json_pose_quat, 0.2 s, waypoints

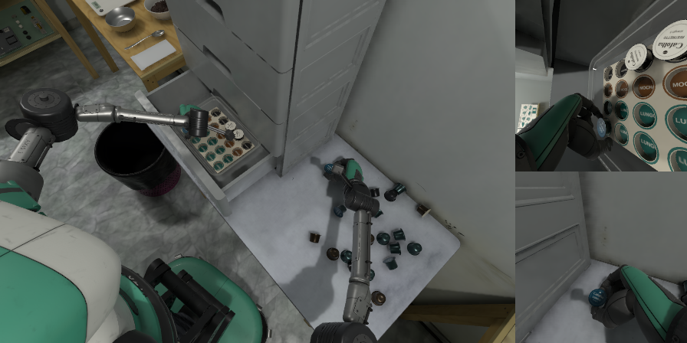R 680 -138 28, 5 60 -80, 100 -8 0, 13, tips 15 26 124, 16 66 125, 7 44 71, -10 40 63, -21 39 57. L 518 322 55, -31 42 -85, -84 -54 4, 24, tips 15 -20 124, 15 -74 125, 7 -44 67, -10 -40 58, -22 -41 52. Base. Camera 235 -205 850, 33 28 -90, 60 -80 -3
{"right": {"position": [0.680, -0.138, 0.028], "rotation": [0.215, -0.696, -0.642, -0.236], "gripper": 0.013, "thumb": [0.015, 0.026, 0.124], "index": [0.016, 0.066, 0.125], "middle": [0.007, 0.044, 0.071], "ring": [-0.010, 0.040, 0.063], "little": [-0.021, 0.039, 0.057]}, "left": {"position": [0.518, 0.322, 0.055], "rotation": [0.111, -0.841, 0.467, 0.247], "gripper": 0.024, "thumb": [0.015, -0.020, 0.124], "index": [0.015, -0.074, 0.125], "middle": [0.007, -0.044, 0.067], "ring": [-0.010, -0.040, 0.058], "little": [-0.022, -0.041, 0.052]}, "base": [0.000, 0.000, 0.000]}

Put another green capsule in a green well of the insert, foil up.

{"right": {"position": [0.629, -0.114, 0.093], "rotation": [0.256, -0.693, -0.628, -0.243], "gripper": 0.000, "thumb": [0.016, 0.037, 0.122], "index": [0.016, 0.056, 0.123], "middle": [0.007, 0.044, 0.065], "ring": [-0.010, 0.040, 0.058], "little": [-0.021, 0.040, 0.053]}, "left": {"position": [0.518, 0.321, 0.087], "rotation": [0.110, -0.841, 0.468, 0.248], "gripper": 0.028, "thumb": [0.015, -0.019, 0.124], "index": [0.015, -0.076, 0.126], "middle": [0.006, -0.043, 0.074], "ring": [-0.010, -0.040, 0.065], "little": [-0.021, -0.039, 0.059]}, "base": [0.000, 0.000, -0.001]}
